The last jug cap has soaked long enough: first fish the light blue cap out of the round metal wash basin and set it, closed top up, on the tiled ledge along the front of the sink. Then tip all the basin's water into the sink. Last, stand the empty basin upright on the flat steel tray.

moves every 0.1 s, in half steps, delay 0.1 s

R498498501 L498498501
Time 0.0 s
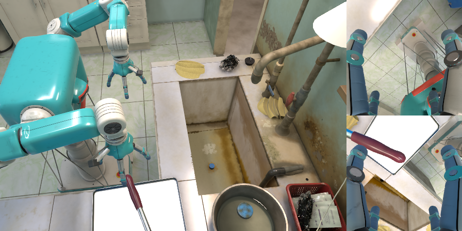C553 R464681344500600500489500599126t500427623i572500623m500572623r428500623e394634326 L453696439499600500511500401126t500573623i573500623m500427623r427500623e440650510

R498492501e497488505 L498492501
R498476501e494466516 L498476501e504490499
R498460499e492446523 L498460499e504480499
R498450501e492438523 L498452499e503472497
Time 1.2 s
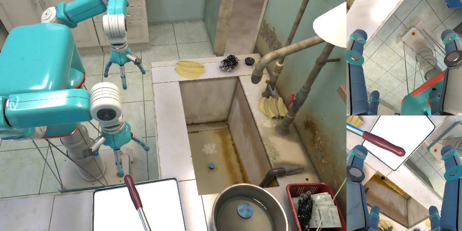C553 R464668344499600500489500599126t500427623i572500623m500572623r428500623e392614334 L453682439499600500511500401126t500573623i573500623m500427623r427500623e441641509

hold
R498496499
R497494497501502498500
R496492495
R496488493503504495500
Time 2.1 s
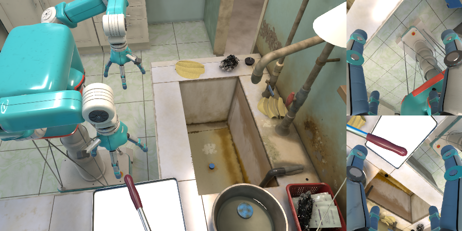C553 R463664341505600503495498600126t500427623i572500623m500572623r428500623e388616331 L453682439499600500511500401126t500573623i573500623m500427623r427500623e441641509

R493480481507510490500e476516476
R491478482509512489500e476518474
R492478479511514487500e474520474
R492478477511514487500e473524472
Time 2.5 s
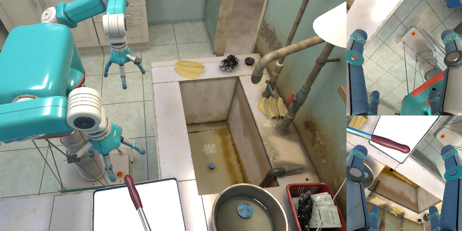C553 R462660337514599508503491600126t500427623i572500623m500572623r428500623e382619326 L453682439499600500511500401126t500573623i573500623m500427623r427500623e441641509

R492480477513512486500e475526470
R492482479515512487500e479528469
R495484483515512487500e481532470
R498484484515512487500e485534469
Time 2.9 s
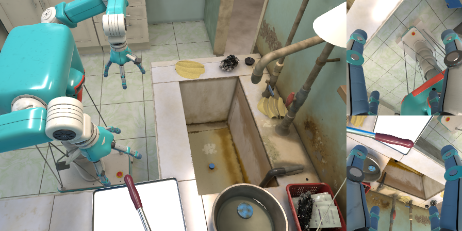C553 R461656333525595516511480597126t500427623i572500623m500572623r428500623e377626319 L453682439499600500511500401126t500573623i573500623m500427623r427500623e441641509

R499484488518512489500e489538468
R502486491520510488500e495540468
R505488495518508489500e500540471
R508488500518506491500e504540472
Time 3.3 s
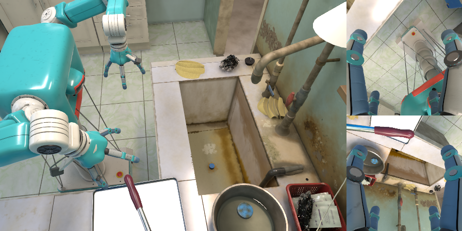C553 R462654330536590526517466593126t500427623i572500623m500572623r428500623e376634313 L453682439499600500511500401126t500573623i573500623m500427623r427500623e441641509

R510488506519504493500e511538474
R513486511519504493500e516538477
R515484517519504493500e521534479
R517482522517502493500e526532482
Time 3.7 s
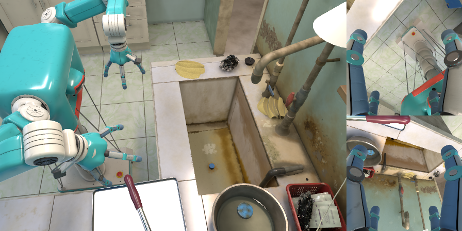C553 R465651332542583537517453586126t500427623i572500623m500572623r428500623e379642307 L453682439499600500511500401126t500573623i573500623m500427623r427500623e441641509

R518484528515498494500e531526485
R517494531510494499500e535520490
R514506534505490505500e540516493
R513516538500488508500e543514496
